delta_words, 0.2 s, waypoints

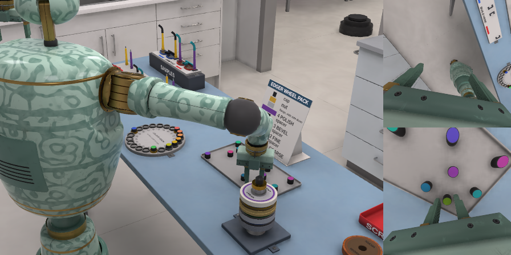R 195 885 1270, 0 100 0, 98 0 -22, 32. L -678 574 1783, 0 100 0, 98 0 -20, 110. Base. Camera 911, 0 47 88, 100 0 0

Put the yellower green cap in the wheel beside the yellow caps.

R up 1 close 32 L right 0 B500500500
